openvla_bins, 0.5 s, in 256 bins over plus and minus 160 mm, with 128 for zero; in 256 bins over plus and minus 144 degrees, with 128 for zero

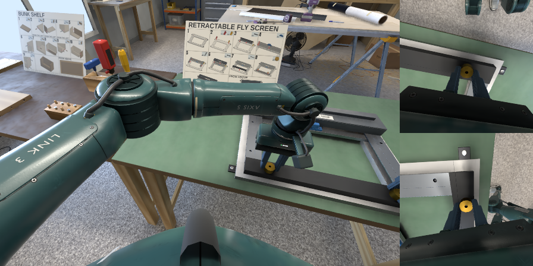R 478 143 410, -1 71 71, -8 70 -71, 25. L 190 86 465, 1 71 71, -96 -18 19, 25. Base. Head 0 45. Camera 442, 0 -71 -70

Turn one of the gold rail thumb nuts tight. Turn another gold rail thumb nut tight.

128 129 128 128 157 157 46 128 128 128 128 157 157 45 128 128 128 128 128
